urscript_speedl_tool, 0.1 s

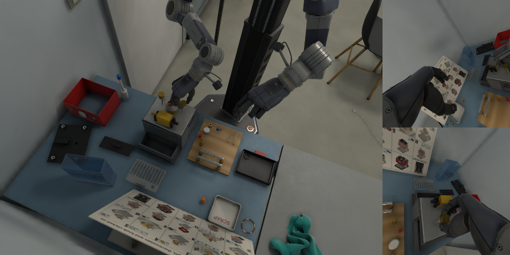R -1 845 573, 0 100 0, -89 0 -45, 18, tips 15 30 124, 24 62 125, 6 64 125, -10 43 56, -22 42 51. L 197 655 416, -23 97 -12, 85 26 45, 64, tips 15 -7 125, 24 -86 126, 7 -86 126, -10 -41 66, -21 -39 59. Base. Camera 1068, 3 88 48, 100 -4 0

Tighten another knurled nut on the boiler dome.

speedl(in_tool([0.001, 0.004, 0.000, 0.01, 0.00, 0.08]), a=5) # right
rq_move(247) # right
set_thumb([0.000, 0.000, 0.000]) # right
set_index([0.000, 0.000, 0.000]) # right
set_middle([0.000, 0.000, 0.000]) # right
set_ring([0.000, 0.000, 0.000]) # right
set_little([0.000, 0.000, 0.000]) # right
speedl(in_tool([0.000, 0.000, 0.000, 0.00, 0.00, 0.00]), a=5) # left
rq_move(84) # left
set_thumb([0.000, 0.000, 0.000]) # left
set_index([0.000, 0.000, 0.000]) # left
set_middle([0.000, 0.000, 0.000]) # left
set_ring([0.000, 0.000, 0.000]) # left
set_little([0.000, 0.000, 0.000]) # left
set_base([0.000, 0.000, 0.00])
